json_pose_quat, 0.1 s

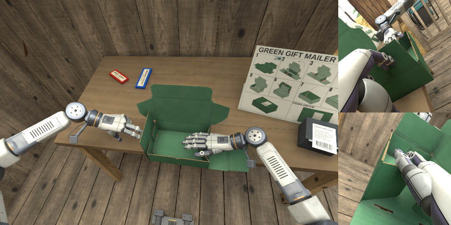R 493 -209 809, -11 45 -89, 15 89 43, 30, tips 56 103 75, 27 143 97, 5 153 102, -18 144 97, -40 123 85. L 519 93 903, -2 -39 -92, 6 92 -39, 96, tips 15 12 123, 24 -106 124, 6 -106 125, -10 -40 66, -21 -39 60. Base. Camera 181 -159 1533, 59 13 -80, 8 -99 -10
{"right": {"position": [0.493, -0.209, 0.809], "rotation": [0.072, -0.058, -0.969, -0.228], "gripper": 0.030, "thumb": [0.056, 0.103, 0.075], "index": [0.027, 0.143, 0.097], "middle": [0.005, 0.153, 0.102], "ring": [-0.018, 0.144, 0.097], "little": [-0.040, 0.123, 0.085]}, "left": {"position": [0.519, 0.093, 0.903], "rotation": [0.005, -0.033, -0.979, 0.201], "gripper": 0.096, "thumb": [0.015, 0.012, 0.123], "index": [0.024, -0.106, 0.124], "middle": [0.006, -0.106, 0.125], "ring": [-0.010, -0.040, 0.066], "little": [-0.021, -0.039, 0.060]}, "base": [0.000, 0.000, 0.000]}

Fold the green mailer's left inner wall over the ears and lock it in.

{"right": {"position": [0.495, -0.211, 0.795], "rotation": [0.095, -0.068, -0.967, -0.227], "thumb": [0.051, 0.104, 0.076], "ring": [-0.018, 0.144, 0.098], "little": [-0.041, 0.122, 0.087]}, "left": {"position": [0.521, 0.092, 0.902], "rotation": [0.007, -0.032, -0.979, 0.200], "ring": [-0.010, -0.040, 0.067]}}
